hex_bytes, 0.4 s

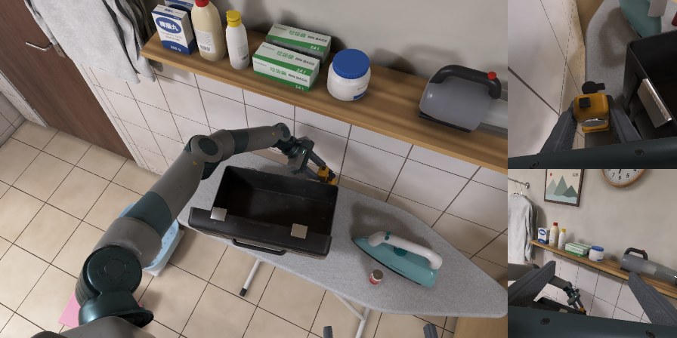R 130 614 83, 0 7 100, 100 -4 0, 128. L 166 1288 710, 66 71 -26, -37 0 -93, 46. Camera 2216, -6 86 51, 100 7 0

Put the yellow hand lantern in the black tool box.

8008007FF800800800000AC482949883C86B7EBB92
